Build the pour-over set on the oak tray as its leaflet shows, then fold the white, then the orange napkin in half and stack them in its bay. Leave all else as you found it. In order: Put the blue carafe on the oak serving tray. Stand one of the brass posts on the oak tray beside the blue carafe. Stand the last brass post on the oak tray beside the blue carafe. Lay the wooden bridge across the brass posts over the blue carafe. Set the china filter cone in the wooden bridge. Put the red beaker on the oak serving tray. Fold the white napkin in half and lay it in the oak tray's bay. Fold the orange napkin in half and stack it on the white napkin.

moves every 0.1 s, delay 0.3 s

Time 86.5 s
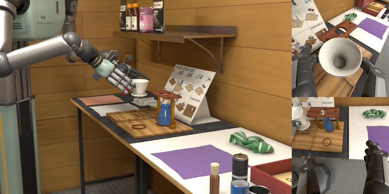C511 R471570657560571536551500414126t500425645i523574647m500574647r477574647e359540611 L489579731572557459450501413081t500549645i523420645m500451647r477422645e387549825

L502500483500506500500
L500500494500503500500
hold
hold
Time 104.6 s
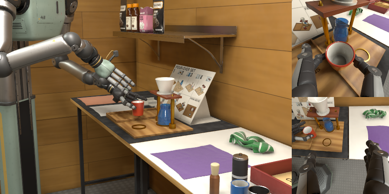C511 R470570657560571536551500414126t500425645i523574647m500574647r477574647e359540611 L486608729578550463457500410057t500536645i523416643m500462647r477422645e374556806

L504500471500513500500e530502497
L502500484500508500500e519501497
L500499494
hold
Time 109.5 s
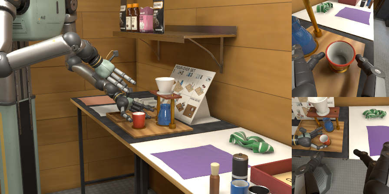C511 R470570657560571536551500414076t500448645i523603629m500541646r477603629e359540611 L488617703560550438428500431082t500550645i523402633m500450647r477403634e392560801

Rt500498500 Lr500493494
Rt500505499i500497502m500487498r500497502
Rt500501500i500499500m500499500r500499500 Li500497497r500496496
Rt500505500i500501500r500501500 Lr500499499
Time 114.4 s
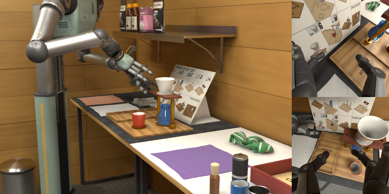C511 R487569723555571543562500421058t500461645i523603629m500537647r477603629e381531661 L504601790566564460455490411083t500551645i523400631m500450647r477397629e396554871

R498503505497498499500
R498506507496496498500
R497509509494494497500
R496512511493493497500
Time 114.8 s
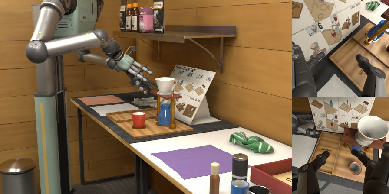C511 R487570723555571543562499422058t500461645i523603629m500537647r477603629e381532661 L504601790566564460455491411083t500551645i523400631m500450647r477397629e396554871

R495514513492492496500
R494517515490490496500
R492519518488488495500
R491520520487487495500
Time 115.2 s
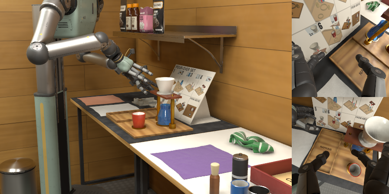C511 R486574727554573542568491427058t500461645i523603629m500537647r477603629e382534663 L504601790566564460455491411083t500551645i523400631m500450647r477397629e396554871

R488521521486485495500
R486522523485483495500e501509510
R484523526484482496500e502510511
R482523528484481496500e501511513
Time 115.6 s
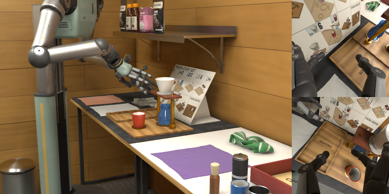C511 R483582734552576539578475443058t500461645i523603629m500537647r477603629e381538667 L504601790566564460455491411083t500551645i523400631m500450647r477397629e396554871

R478523530483478496500e500512515
R475522530482476496500e499513516
R472521531482475497500e500513517
R470520531483474498500e500512517
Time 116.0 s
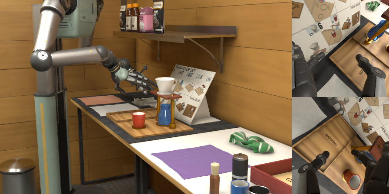C511 R476593745548581534588460474058t500461645i523603629m500537647r477603629e382543672 L504601790566564460455490411083t500551645i523400631m500450647r477397629e396554871

R468518531483472498500e500511518
R466515531483471499500e499511519
R464513531484470499500e499511519
R463510529485470500500e499510518
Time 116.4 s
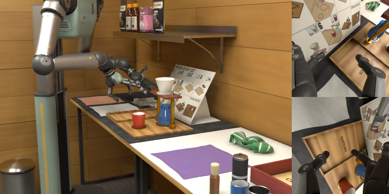C511 R464602758539587529587455519058t500461645i523603629m500537647r477603629e382548679 L504601790566564460455490411083t500551645i523400631m500450647r477397629e396554871

R462509527485469501500e499510519
R462506526486469501500e498508519
R462504524487469501500e497508518
R463502521489470502500e497507517
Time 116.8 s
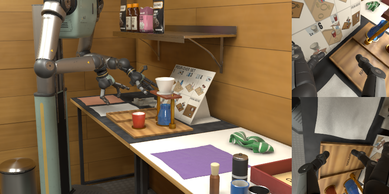C511 R449609771529593522568464564058t500461645i523603629m500537647r477603629e381553687 L504601790566564460455490411083t500551645i523400631m500450647r477397629e396554871

R465500519490471502500e497506517
R466498517491472503500e497505516
R469497514492475503500
R470497512493477503500
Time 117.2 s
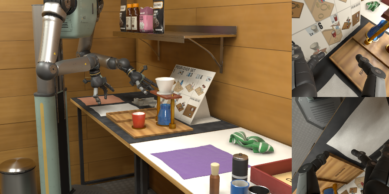C511 R433611781518597515531480593058t500461645i523603629m500537647r477603629e381556694 L504601790566564460455490411083t500551645i523400631m500450647r477397629e396554871

R474497510494478502500e499504512
R477496509495480502500e502503508
R481496506495484502500e501502508
R484497505496487502500e498502508
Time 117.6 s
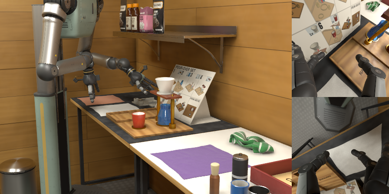C511 R419610787510599508493493600058t500461645i523603629m500537647r477603629e380558701 L504601790566564460455490411083t500551645i523400631m500450647r477397629e396554871

R487497504498490502500e498501506
R491497502499493501500
R495498501499496500500
hold
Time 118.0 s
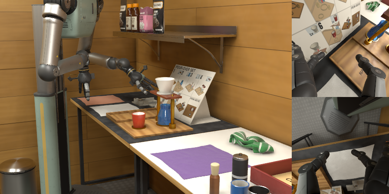C511 R411608790505600503468499595058t500461645i523603629m500537647r477603629e380559704 L504601790566564460455490411083t500551645i523400631m500450647r477397629e396554871

hold
hold
hold
hold
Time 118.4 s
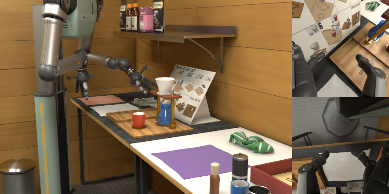C511 R408607791504600502461500592058t500461645i523603629m500537647r477603629e380559705 L503601790566564460455490411083t500551645i523400631m500450647r477397629e396554871

R499501499
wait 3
L499500506499494504500t500497500i500498498m500503500
L499501513498488508500t500493500m500507500
L498502518498484511500t500490500m500510500
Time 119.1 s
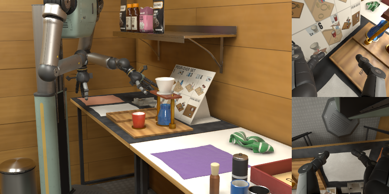C511 R408608791504600502462500592058t500461645i523603629m500537647r477603629e380559705 L504601790566564460455490411083t500551645i523400631m500450647r477397629e396554871

L498502520498481513500t500490500m500510500
R500500500 L499503523498479515500i500497497m500505500
R501500500 L498503523497478516500t500505500m500501500
R503501502 L495504524498479516500t500499500i500498498m500510499r500501501
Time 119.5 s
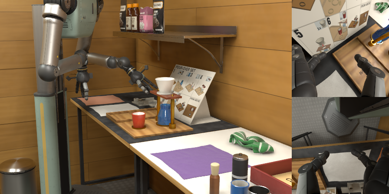C511 R408608791504600502462500592058t500461645i523603629m500537647r477603629e380559705 L503602795564570468470484406073t500546645i523401632m500456647r477397629e393555867

R506502504 L491506523499481517500i500496497m500501500r500500499e510505491
R510505507 L485509524500482519500t500497500m500503500r500501500
R515507510 L479511524501484521500t500490499i500499499m500510498r500503502
R522509514 L471514522502488522500t500497500i500498498m500499500r500499499
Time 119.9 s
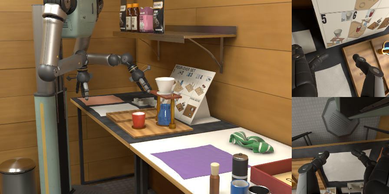C511 R409608791504600502462500592058t500461645i523603629m500537647r477603629e380559706 L502604806554582483505477403064t500544645i523401633m500462647r477398629e392556858

R526511516 L465517520503492523500r500499500
R527512517 L463518517503496522500
R527512516 L464516514502499520500r500499500
R521509513 L471512509502501515500
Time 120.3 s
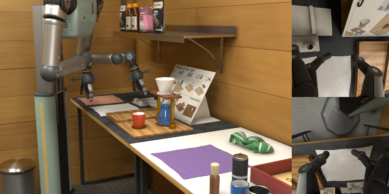C511 R416611795504600502462500592058t500461645i523603629m500537647r477603629e382561711 L492609816529595494533484407050t500537645i523399631m500470646r477400630e396558858

R515506509 L479509505502501510500m500499500
R507503504 L488505502r500499499
hold
hold
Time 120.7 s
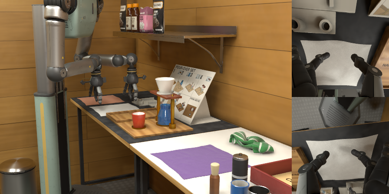C511 R427616802504600501462500592058t500461645i523603629m500537647r477603629e387562721 L478616822502600498539497408057t500538645i523397629m500464647r477398630e395558857

hold
hold
hold
hold
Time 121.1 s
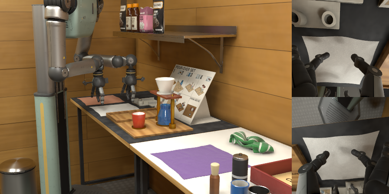C511 R429617803504600502462500592058t500461645i523603629m500537647r477603629e388562722 L475617823498600499539500408057t500538645i523397629m500463647r477399630e395558858

L500500499
hold
hold
hold
R497507503 L500506504500501500500
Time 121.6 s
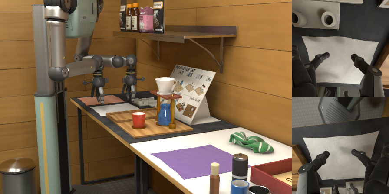C511 R429617803504600502462500592058t500461645i523603629m500537647r477603629e388562722 L475617822498600499539500408057t500538645i523397629m500463647r477399630e395558858

R495514506 L501513507
R495516506500501500500 L501516507500501500500
R496516505 L500515506
R497514503 L500513504
R498511501 L499511501
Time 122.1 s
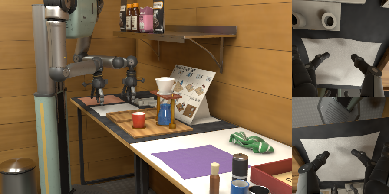C511 R428620805504600501462500592058t500461645i523603629m500537647r477603629e389562722 L475620824497600499538500408057t500538645i523397629m500463647r477399630e394558855

R498509501 L499509500
R499508500 L499508500
R500505500 L500505500
hold
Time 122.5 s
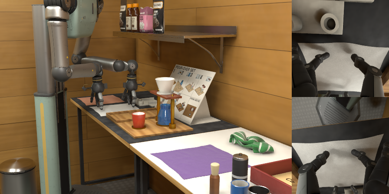C511 R427626806504600501463500593058t500461645i523603629m500537647r477603629e392562722 L476626826497600499537500407057t500538645i523397629m500463647r477399630e392558849

hold
R500502500 Lt500501500m500500501
R500505500
hold
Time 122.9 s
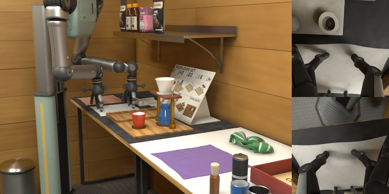C511 R427629806504600502462500593058t500461645i523603629m500537646r477603629e393562722 L476628826498600499537500407057t500538645i523397629m500463646r477399630e392558848

hold
R501504500t500502500m500499501 L498502499t500499500m500501501
R502503500t500505500m500495501 L497502499t500495500m500505501
R503503500t500509500m500492501 Lt500491500m500509500
Rt500512500m500488500 Lt500489500m500512500
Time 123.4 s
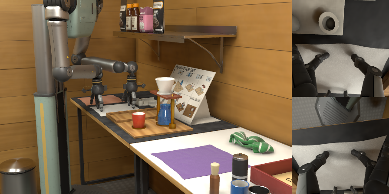C511 R427629806504600502462500593058t500461645i523603629m500536646r477603629e393562722 L476628826498600499537500407057t500538645i523397629m500463646r477399630e392558849

Rt500512500m500488500 Lt500488500m500504500
Rt500512500m500501500 Lt500488500m500499500
Rt500503499i500499501m500495499r500499501 Lt500487500
Rt500507499i500495504m500489498r500495504 Lt500490500m500501500
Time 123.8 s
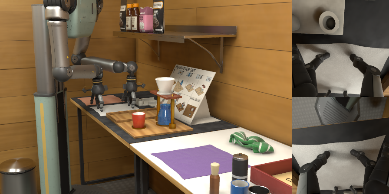C511 R427629807504600502462500593052t500464645i523603629m500534647r477603629e393562723 L475628826498600500537500407051t500533645i523397629m500465647r477399630e392558849

Rt500506498i500494505m500487498r500494505 Lt500496498i500502502m500508499r500500499
Ri500494505r500494505 Lt500493497i500506505m500514498r500503502
Rt500507499i500494505m500493499r500494505 Lt500493497m500513498r500506505
Rt500507499i500494505m500495499r500494505 Li500506505r500506505
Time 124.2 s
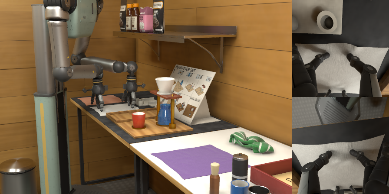C511 R428629806504600502462500593045t500469645i523602630m500531646r477602630e393562723 L476628825498600499537499407044t500525646i523397629m500464647r477399630e392558848

Rt500508499i500493505r500493505 Lt500493499i500506505m500507499r500505504
Ri500493504m500497499r500493504 Lt500493499i500506505r500504503
Rt500508499i500493504r500493504 Lt500493499i500507505m500504500
Rt500508499i500493504m500498500r500493504 Lt500494499m500504500
